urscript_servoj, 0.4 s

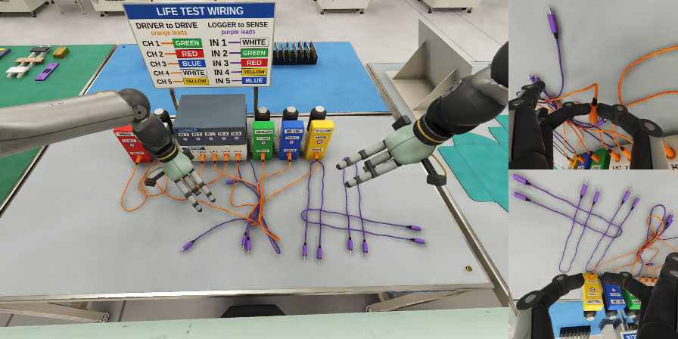R joints 113 73 -106 125 -78 7 38, 456 -317 245, 16 16 -97, -28 95 11, 23, tips 0 -21 128, 23 102 130, 0 20 130, -23 103 129. L joints 85 40 -105 87 -65 19 -7, 515 169 76, -20 -33 -92, 79 50 -35, 6, tips 0 13 129, 23 -77 145, 0 -10 131, -23 -79 145. Torso joints 776. Base. Head -2 53. Camera 129 -3 694, 60 -2 -80, -3 -100 0
servoj([1.9795, 1.2729, -1.8442, 2.1858, -1.3692, 0.1267, 0.6550]) # right
rq_move(208) # right
set_thumb([0.000, -0.021, 0.128]) # right
set_index([0.023, 0.102, 0.130]) # right
set_middle([0.000, 0.020, 0.130]) # right
set_ring([-0.023, 0.103, 0.129]) # right
servoj([1.4880, 0.6942, -1.8344, 1.5233, -1.1319, 0.3322, -0.1243]) # left
rq_move(243) # left
set_thumb([0.000, 0.013, 0.129]) # left
set_index([0.023, -0.077, 0.145]) # left
set_middle([0.000, -0.010, 0.131]) # left
set_ring([-0.023, -0.079, 0.145]) # left
set_torso([0.776])
set_base([0.000, 0.000, 0.0000])
set_head([-0.0332, 0.9265])

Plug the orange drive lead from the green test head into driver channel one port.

servoj([1.9794, 1.2720, -1.8442, 2.1854, -1.3695, 0.1266, 0.6555]) # right
set_index([0.023, 0.103, 0.129]) # right
set_ring([-0.023, 0.102, 0.129]) # right
servoj([1.3694, 0.8252, -1.7104, 1.5295, -1.0160, 0.2238, 0.2621]) # left
rq_move(255) # left
set_thumb([0.000, -0.002, 0.119]) # left
set_middle([0.000, 0.015, 0.112]) # left
set_ring([-0.023, -0.079, 0.144]) # left
set_base([0.000, 0.000, 0.0002])
